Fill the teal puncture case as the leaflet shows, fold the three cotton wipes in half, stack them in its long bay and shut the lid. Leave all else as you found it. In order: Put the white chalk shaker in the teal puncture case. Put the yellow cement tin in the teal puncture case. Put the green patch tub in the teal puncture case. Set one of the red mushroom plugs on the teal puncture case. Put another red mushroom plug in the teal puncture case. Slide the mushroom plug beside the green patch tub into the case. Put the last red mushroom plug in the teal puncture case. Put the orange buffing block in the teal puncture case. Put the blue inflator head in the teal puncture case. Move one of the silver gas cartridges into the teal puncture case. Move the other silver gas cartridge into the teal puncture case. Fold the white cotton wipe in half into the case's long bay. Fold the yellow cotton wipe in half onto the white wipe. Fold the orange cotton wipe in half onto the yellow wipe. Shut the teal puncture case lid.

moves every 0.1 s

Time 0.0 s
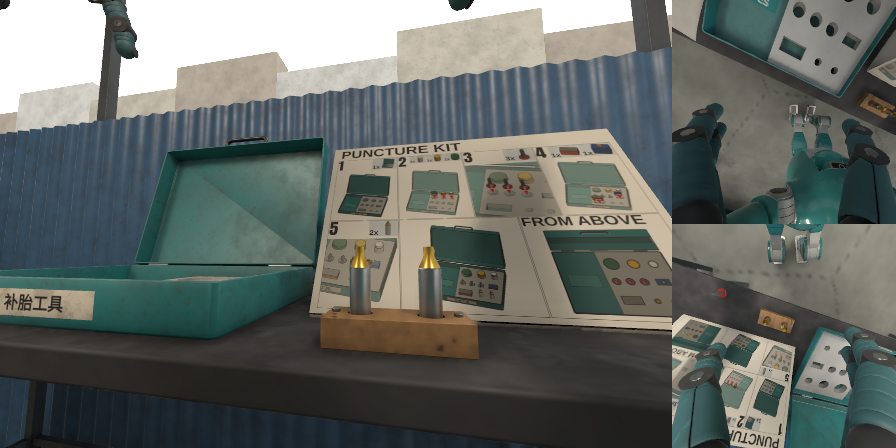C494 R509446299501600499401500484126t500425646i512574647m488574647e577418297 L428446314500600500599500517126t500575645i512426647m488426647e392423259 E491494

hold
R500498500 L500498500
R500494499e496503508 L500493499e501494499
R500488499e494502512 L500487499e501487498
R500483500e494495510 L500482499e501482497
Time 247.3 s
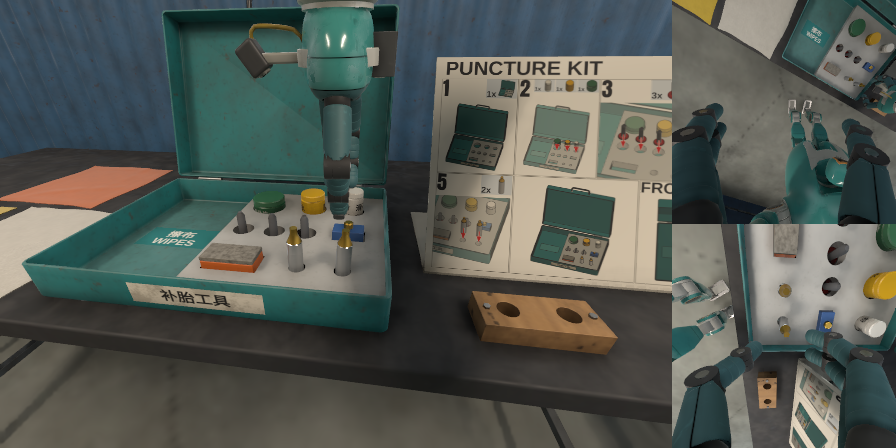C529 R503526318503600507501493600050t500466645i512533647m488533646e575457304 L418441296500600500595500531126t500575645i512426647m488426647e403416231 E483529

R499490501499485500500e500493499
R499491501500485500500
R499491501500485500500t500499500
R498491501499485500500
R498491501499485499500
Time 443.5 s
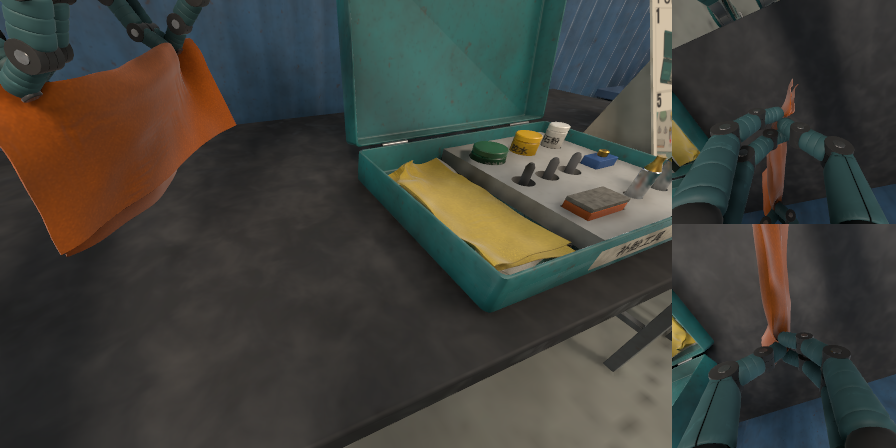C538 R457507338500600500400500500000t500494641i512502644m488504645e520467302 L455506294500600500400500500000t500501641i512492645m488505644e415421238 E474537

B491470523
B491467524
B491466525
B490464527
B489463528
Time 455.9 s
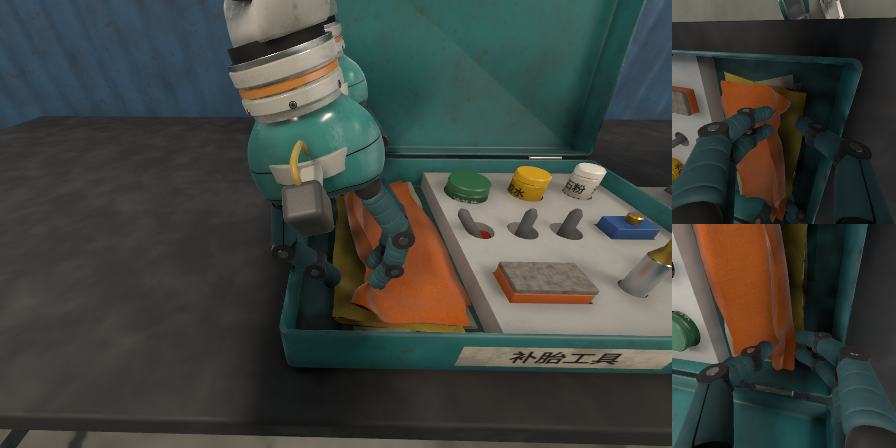C538 R507547337526597500403526500024t500479645i512520646m488520647e562482314 L505546294526597500403526500024t500521645i512480647m488480647e440445260 E474537

R494490500500501501500 L495490500500500501500
R492485500500501503500 L493485500500500503500
R493483499499500504500 L493482500500500504500
R496480499499500506500e507488502 L495479501500500506500
R498478500500500507500 L498479500499500508500
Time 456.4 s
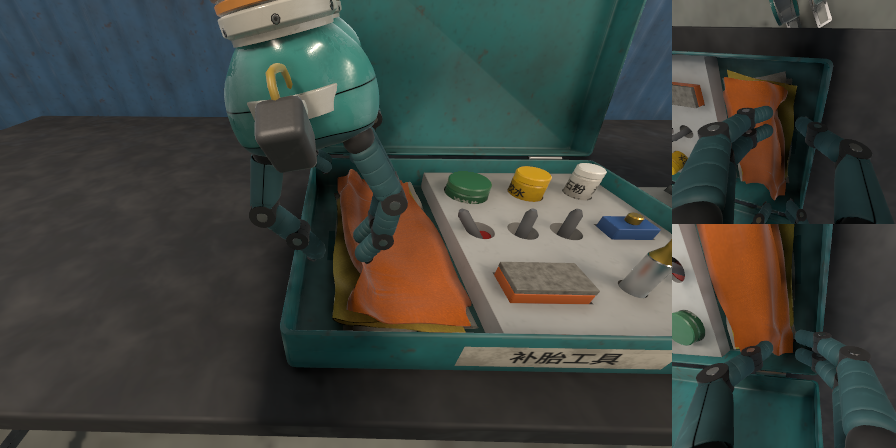C538 R503538337518598499402519501024t500479645i512520646m488520647e563479315 L501537294518598500402518500024t500522645i512480647m488480647e440438258 E474537

R500477500501500508500 L500479500500500508500
R501480500500500508500 L501480499500500508500
R501484500500500506500 L500483500500501506500
R500489500500500504500 L500489500500500504500
R499495500 L500495500
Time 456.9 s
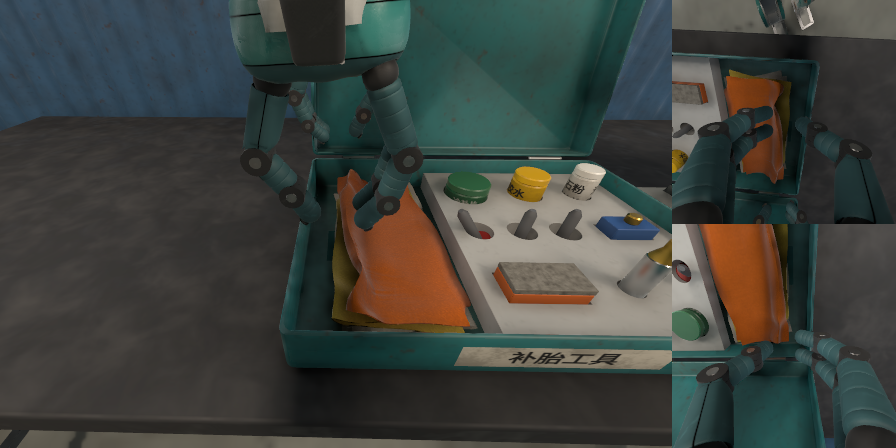C538 R503529337507600500400507501024t500479645i512520646m488520647e569475315 L501528294507600500400507500024t500522645i512480647m488480647e446430256 E474537

hold
hold
hold
R507493500500504501500t500492500i500508500m500508499 L502501500500500501500t500496500i500505500m500506500
R515486500500508501500m500508499 L504502500500501503500
R522478500500511502500m500507500 L507502501500501504500t500496500i500505500m500505500
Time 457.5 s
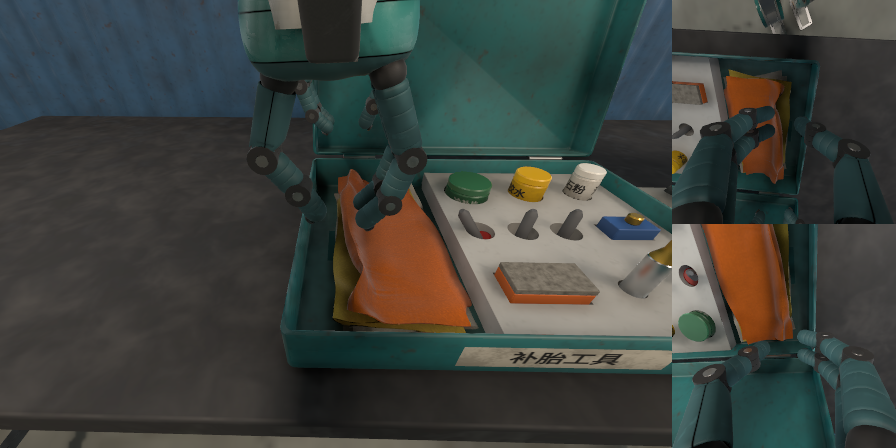C538 R506526337507600500400507507034t500474645i512525646m488525646e573473315 L502528294506600500400506501018t500519645i512483647m488484647e448430257 E474537

R526474499500514502500 L509502501500500504500t500499500i500501500m500501500
R529471500501515502500 L510502501500500504500t500492497i500506498m500507497
R529471500500515502500 L509503500500500505500t500498500i500501500m500501500
R529471499500515502500 L509503500500500505500t500492498i500506498m500507498
R528472499500515502500 L509503501500500505500t500486493i500512495m500511495
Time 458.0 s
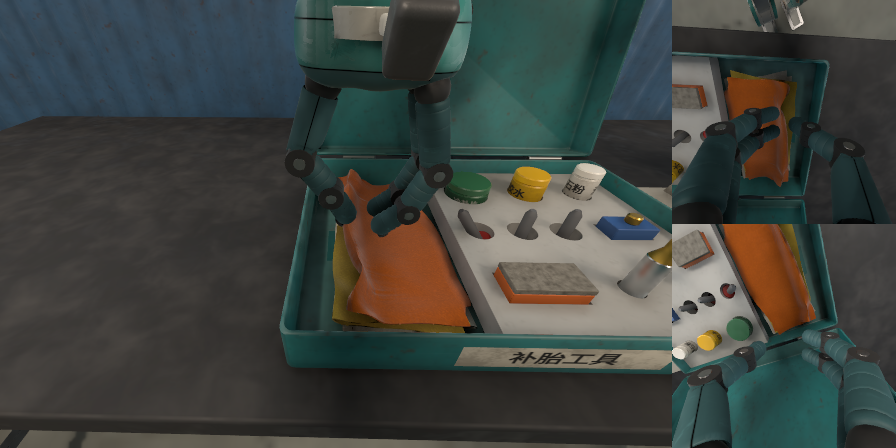C538 R521510337502600499406502534040t500471645i512528646m488528647e588466312 L507530294497600500400497501008t500513644i512487646m488489646e457431258 E474537

R526472500500515502500e524480491 L509503501500500505500t500502501i500499501m500497501
R523474501501515502500e522474490 L508503501500500504500
R518475501501515502500e518477491 L506503500500500503500
R514477501502515502500 L505504500500500502500m500496501
R511478501502515501500 L504505501500500502500
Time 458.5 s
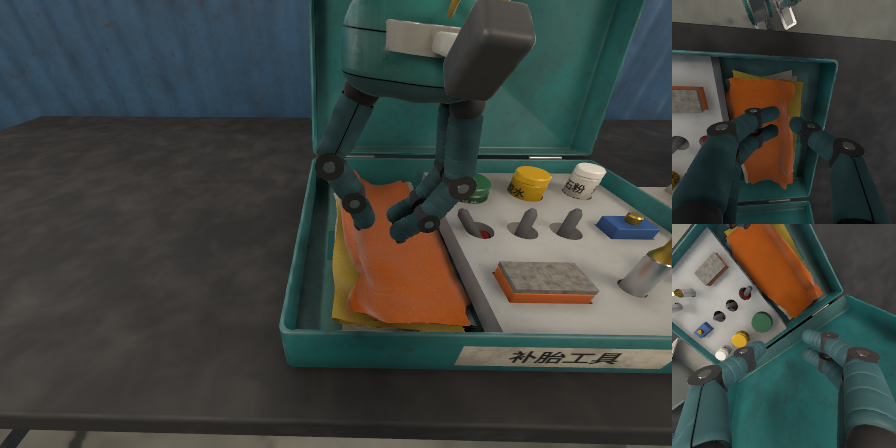C538 R532496338498600502420497559040t500471645i512528646m488528647e600455307 L510531295490599499401490501011t500515645i512487647m488486647e465433259 E474537

R509478502502515501500 L504504501501500502500
R509479502502515502500 L504504500500500502500
R509479502503515502500 L504504500500500502500
R508479502503515502500 L504505500500500502500
R508479502502515502500 L504505500500500502500
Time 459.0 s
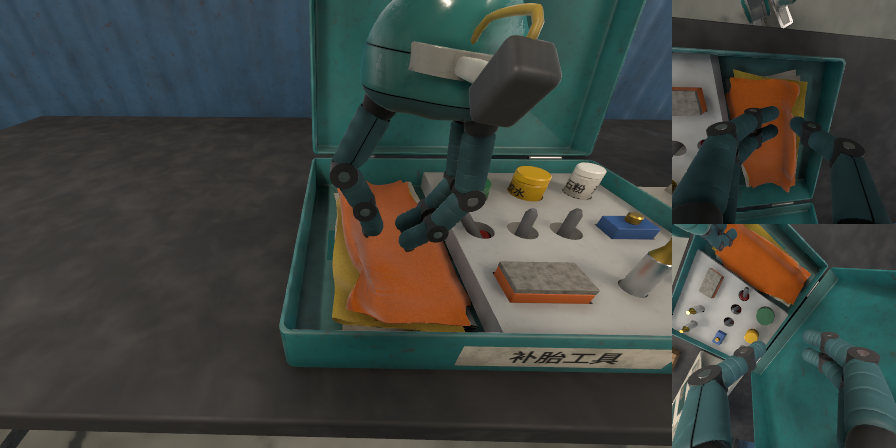C538 R537484339496600508440492579040t500471645i512528646m488528647e603450305 L512534295486599500401486501012t500515645i512487647m488486646e469435259 E474537

R508479502502515502500 L504505501500500502500
R508479502503515502500 L503505501500500502500
R509479501503515501500e505486493 L503505500500500502500
R509479501502515501500e505483492 L504504500501500502500
R508479502502515502500e503486494 L504505500500500503500
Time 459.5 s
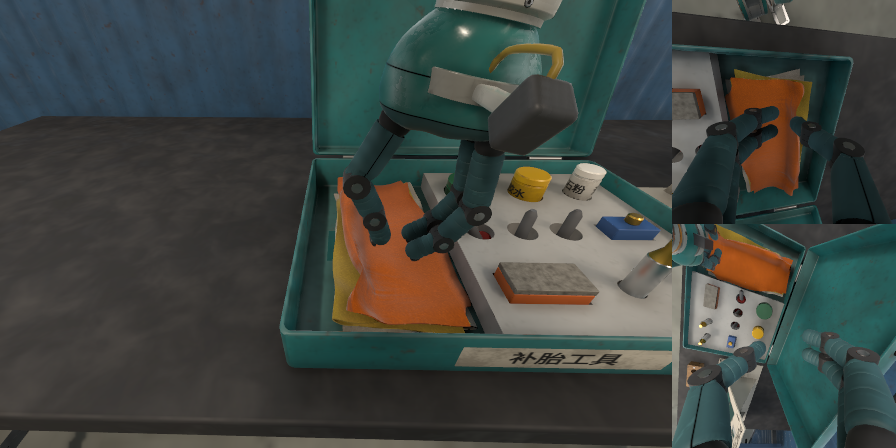C538 R542473340496599514465486593040t500471645i512528646m488528647e606443301 L514536295482598500402482501012t500515645i512487647m488486646e474438259 E474537

R508480504502515502500e502491496 L503506500
R507478507504514502500e500488496 L503507501500500502500
R507476511506514501500e499485495 L503509501
R506475516508513501500 L503513500
R505475519508511501500 L502514501
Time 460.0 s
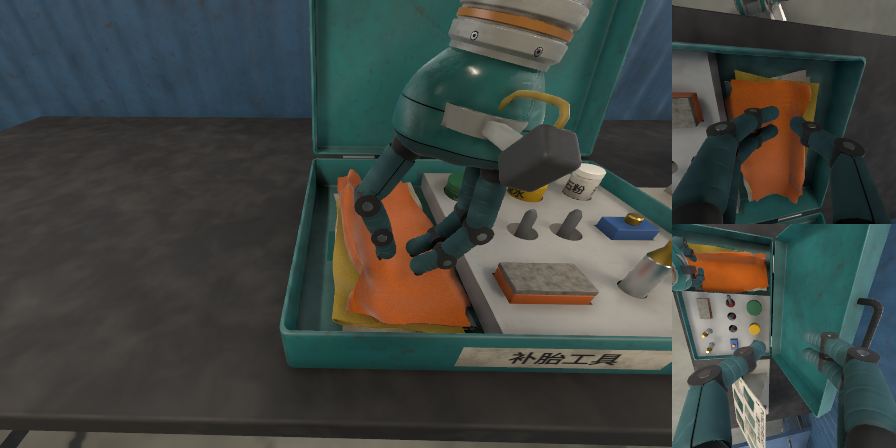C538 R546460345498597523491477597040t500471645i512528646m488528647e605437299 L516541295479598500402479501012t500515645i512487647m488486646e478443259 E474537

R503481517507509501500e494491500 L501512501
R502488511505506500500e498490497 L501508500
R501493505503503500500e499493498
hold
hold
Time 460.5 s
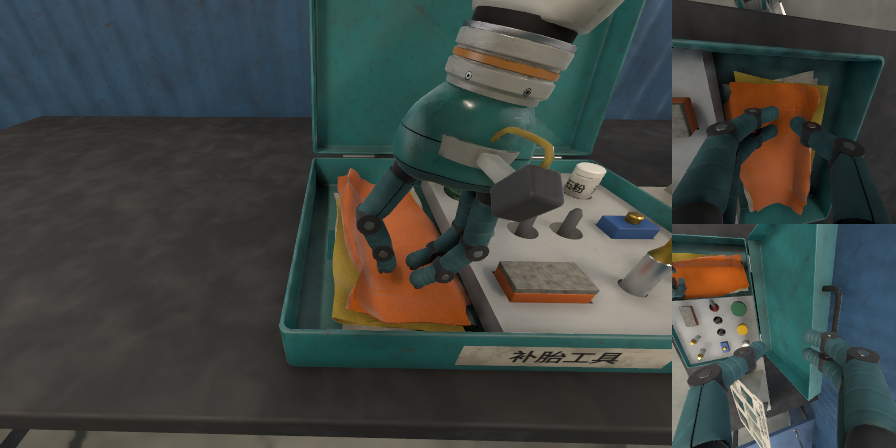C538 R547454351500595531501469595040t500471645i512528646m488528647e603433299 L516545295479598500402479501012t500515645i512487647m488486646e479445260 E474537

hold
L500503500
L499507500
L497509501
L496508501501500500500
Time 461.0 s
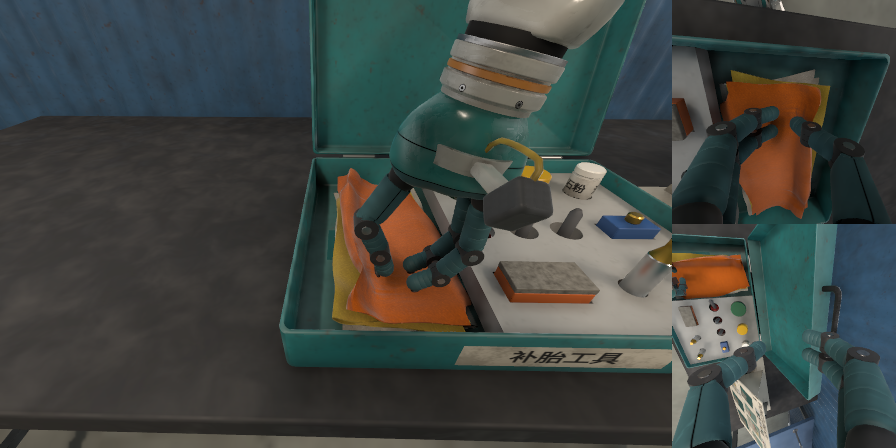C538 R547454351500595531501469595040t500471645i512528646m488528647e603433299 L516547296479598500402479501012t500515645i512487647m488486646e479447260 E474537

L492505500
L488502500
L487501500
L487501500
L487500500
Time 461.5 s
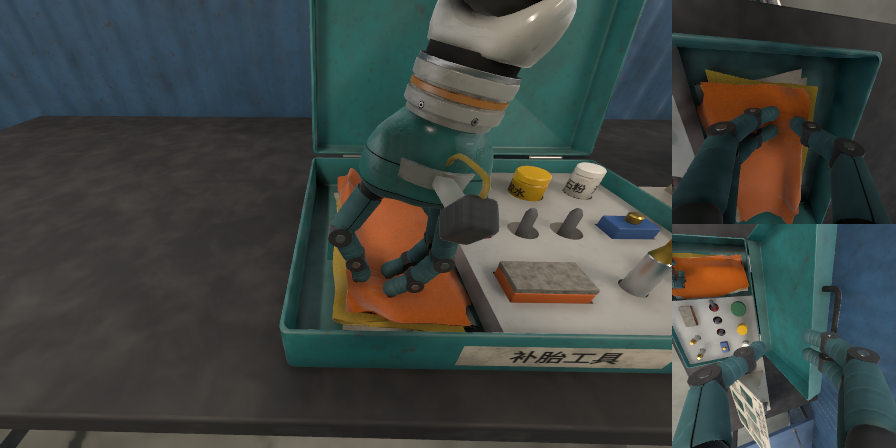C538 R547454351500595531501469595040t500471645i512528646m488528647e603433299 L510549296479598501402479501012t500515645i512487647m488486646e475445261 E474537

L487499501
L489497501500500499500
L492494501
L495491501500500498500
L498488501500500497500
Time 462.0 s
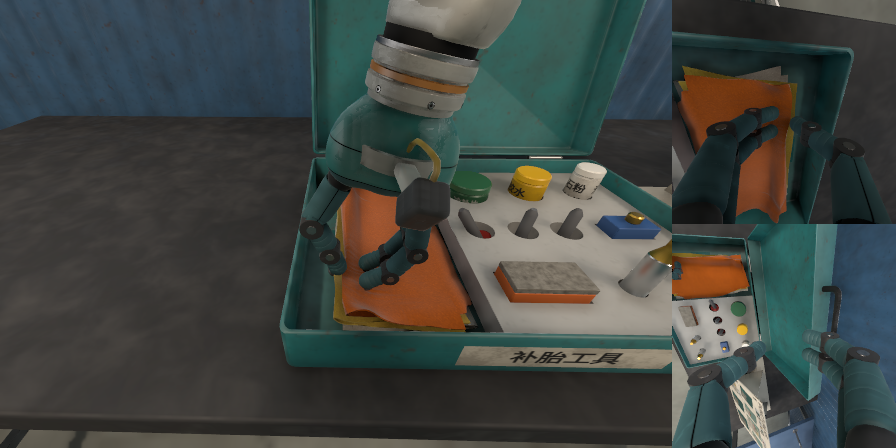C538 R547454351500595531501469595040t500471645i512528646m488528647e603433299 L505546296481598501402481501012t500515645i512487647m488486646e470442261 E474537

L499487501500500497500
L499487502500500497500
L500490501499500497500
L500494501
L499498501
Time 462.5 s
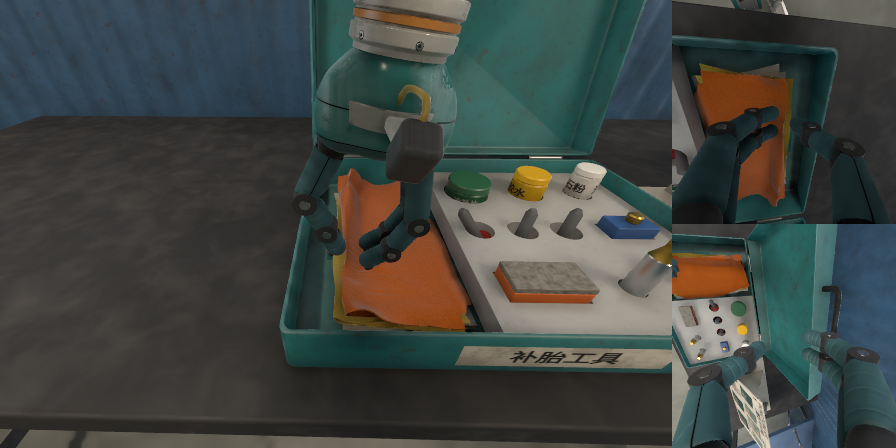C538 R547454351500595531501469595040t500471645i512528646m488528647e603433299 L505540297486599500401486501012t500515645i512487647m488486646e465438260 E474537

hold
L500499500
hold
Lt500505500i500495500m500495500
L504497502500500497500t500513500i500486500m500487500
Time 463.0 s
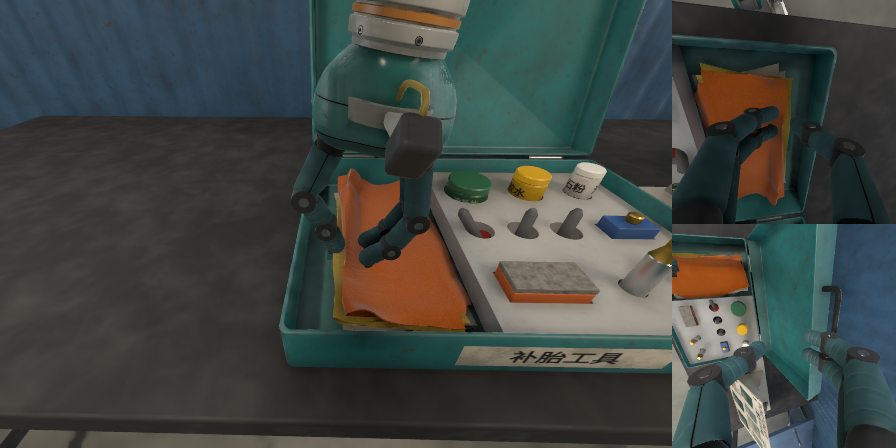C538 R547454351500595531501469595040t500471645i512528646m488528647e603433299 L505540297486599500401486501013t500516645i512486647m488485646e465438260 E474537

L508493505500500494500t500518500i500481500m500482500
L512490508500500492500
L515488509500500490500
L517486509500500489500
L517486509500500489500
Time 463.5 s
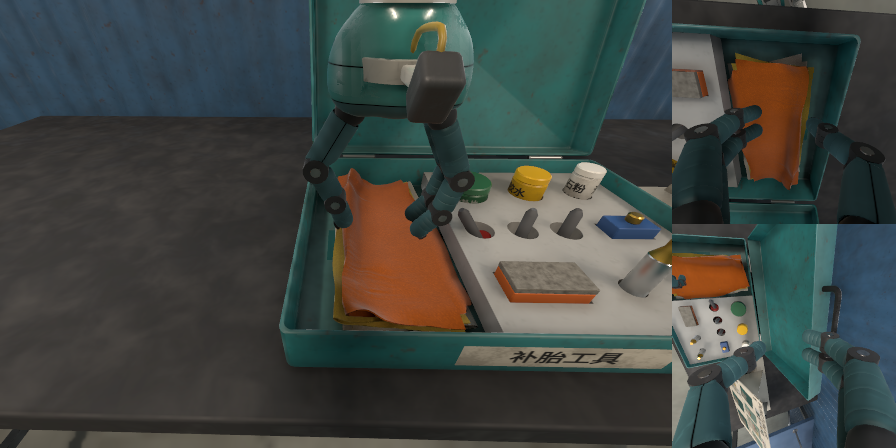C538 R547454351500595531501469595040t500471645i512528646m488528647e603433299 L512534301502600500400502501049t500534645i512467647m488468647e460438261 E474537

L517489509500500489500
L517492510500499489500
L519495511500500490500
L520497511500500491500
L521500510500500492500
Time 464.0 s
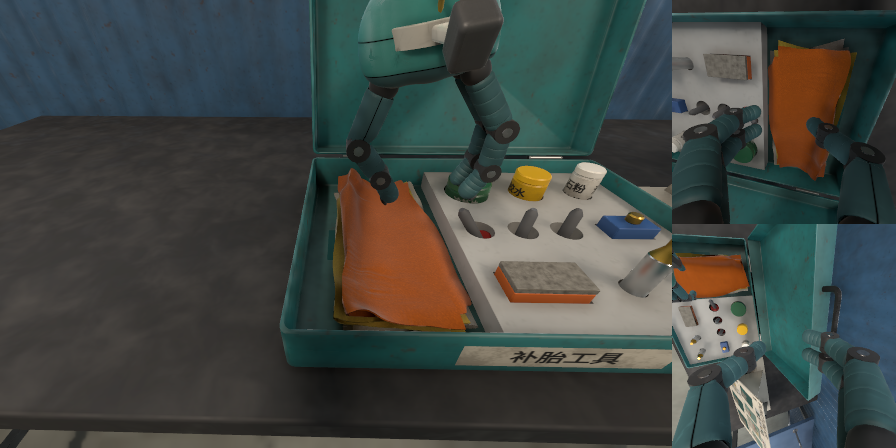C538 R547454351500595531501469595040t500471645i512528646m488528647e603433299 L522530306520598500402520500049t500534645i512467647m488467647e458443262 E474537

L521501511500500492500
L521502511500500491500
L519502511500500491500
L516506510500500493500
L513510508500500495500
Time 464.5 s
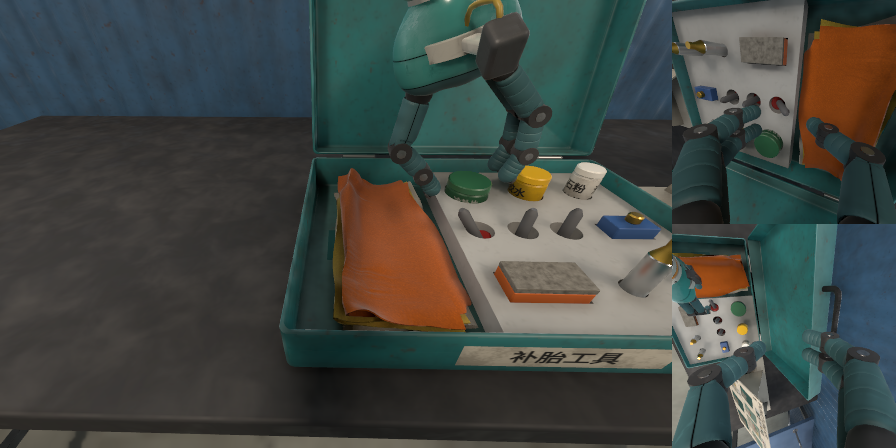C538 R547454351500595531501469595040t500471645i512528646m488528647e603433299 L533532313535594500406535500050t500534645i512467647m488467647e462453264 E474537

L509516505500500497500
L505519503
L502517502
L501511501
L500506500
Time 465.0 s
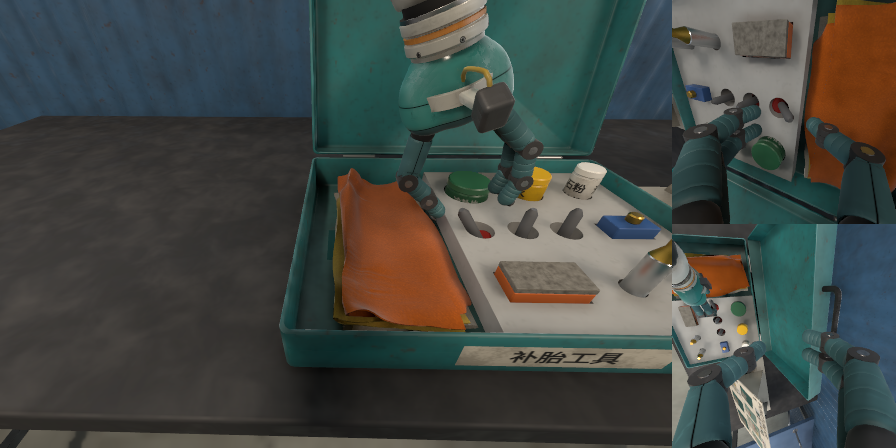C538 R547454351500595531501469595040t500471645i512528646m488528647e603433299 L536540314537593500407537500050t500534645i512467647m488467647e465461264 E474537

hold
hold
hold
L501501501
L502502501
L503503500
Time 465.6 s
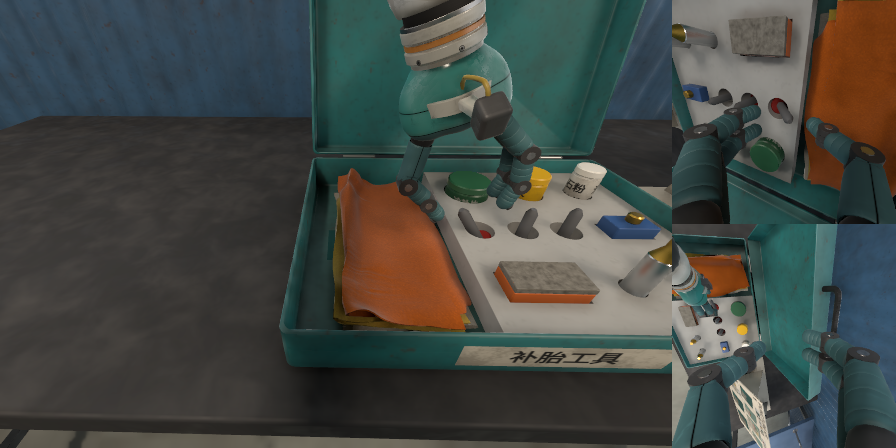C538 R547454351500595531501469595040t500471645i512528646m488528647e603433299 L536541314537593500407537500050t500534645i512467647m488467647e466461264 E474537

L503503500
L503503501
L504503501
L505502500
L505501500
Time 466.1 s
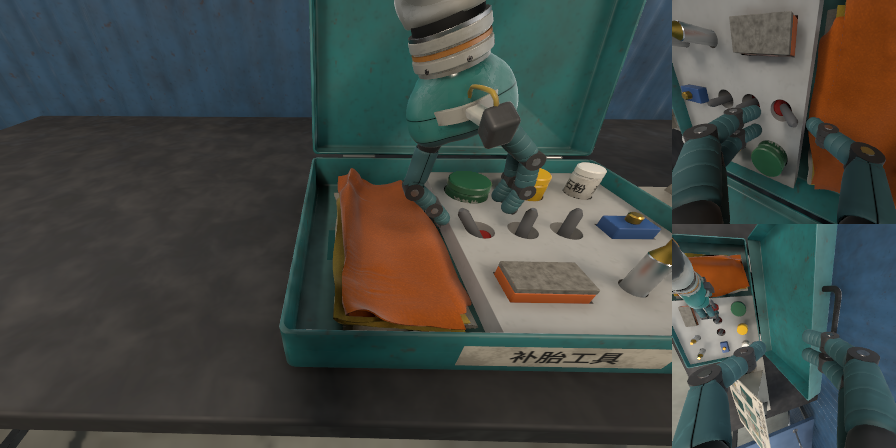C538 R547454351500595531501469595040t500471645i512528646m488528647e603433299 L538542314537593500407537500050t500534645i512467647m488467647e468463264 E474537

L505500500
L505500500
L505500500
L506500500
L506500499
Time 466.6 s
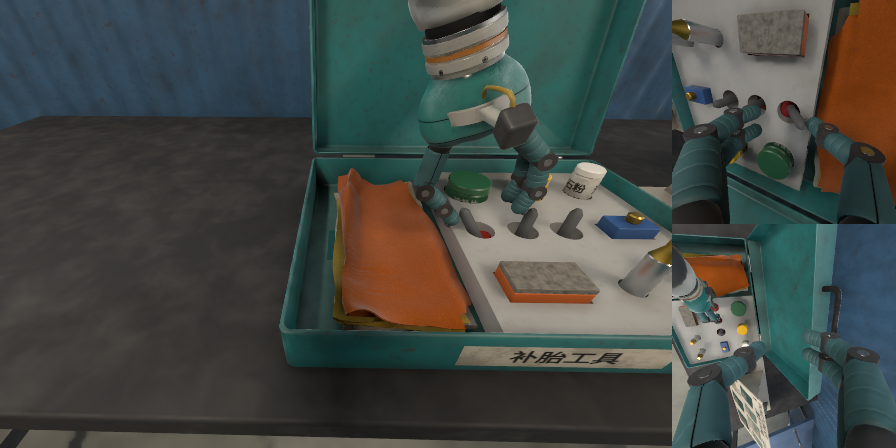C538 R547454351500595531501469595040t500471645i512528646m488528647e603433299 L541542315537593500407537500050t500534645i512467647m488467647e471464263 E474537

L505500499
L505500500
L505500500
L505500499
L505500499
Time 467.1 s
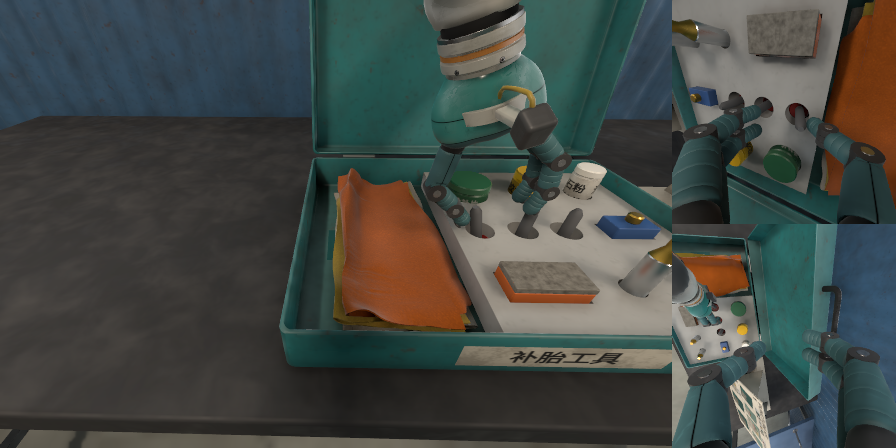C538 R547454351500595531501469595040t500471645i512528646m488528647e603433299 L544542314537593500407537501050t500534645i512467647m488467647e474465263 E474537

L504500500
L503500501
hold
hold
hold
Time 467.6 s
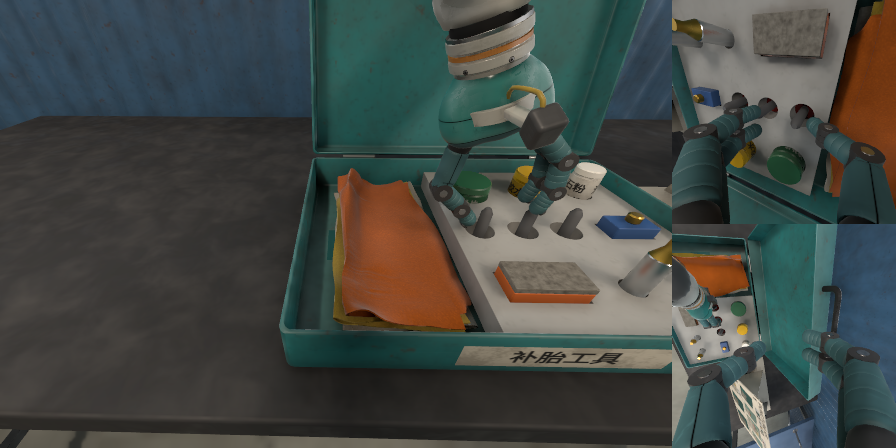C538 R547454351500595531501469595040t500471645i512528646m488528647e603433299 L545542314537593500407537501050t500534645i512467647m488467647e475465262 E474537

L498492499t500509500i500492500m500491500
L495482499t500515500i500485500m500485500
L490474498500501502500m500486500
L485470497500502504500
L481469496500503506500
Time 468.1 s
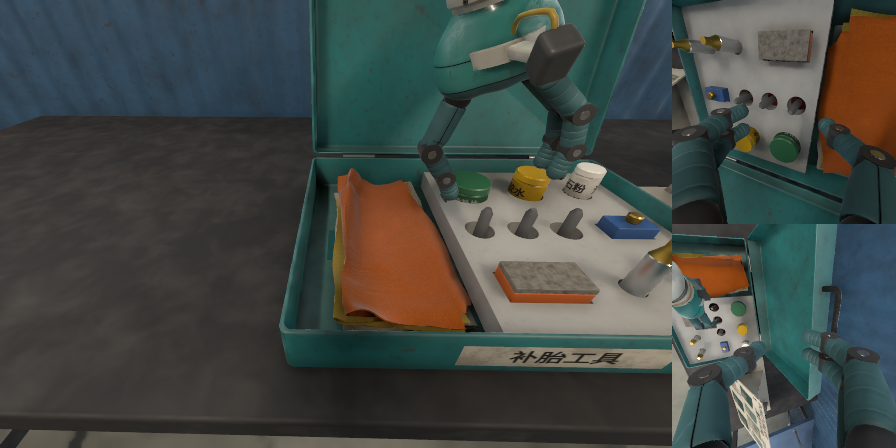C538 R547454351500595531501469595040t500471645i512528646m488528647e603433299 L540530313533594500406533503078t500548645i512453647m488453647e470456263 E474537

L478473495500503507500
L473481494500506507500
L469487494501510506500
L466492493501512505500
R500500500 L465495493501513504500
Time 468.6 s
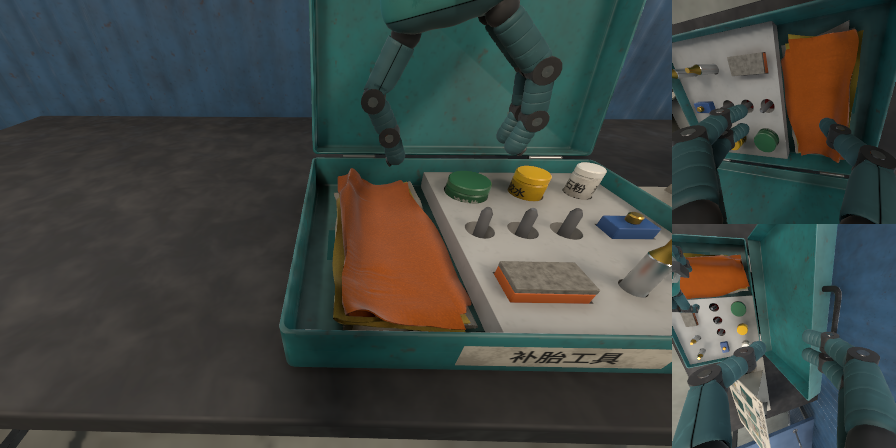C538 R547454351500595531501469595040t500471645i512528646m488528647e603433299 L524522309523597497404523518079t500549645i512452647m488453647e460444262 E474537

L464496492501513504500
L464495492501512504500
L464495493502512505500
L465495493502512505500
L465495492501512505500
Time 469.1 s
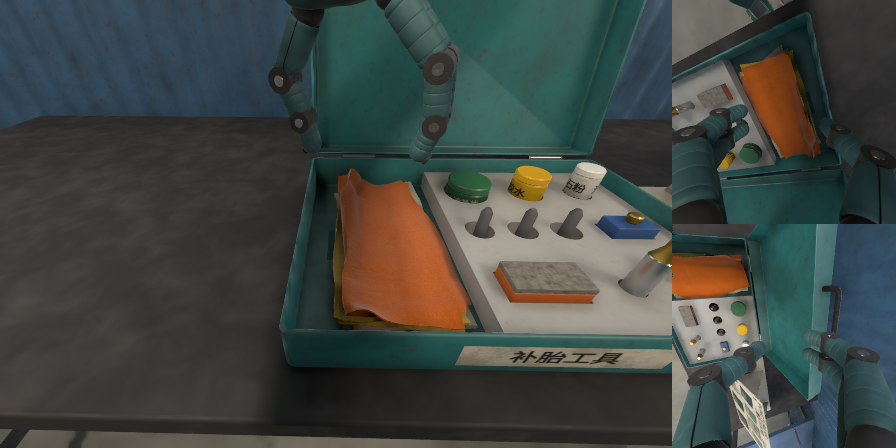C538 R547454351500595531501469595040t500471645i512528646m488528647e603433299 L504520305514599496410514541079t500549645i512452647m488453647e446438260 E474537

L464495492501513504500
L465496492501513504500
L465497492501512505500
L467497493501513504500
L469498493501514502500
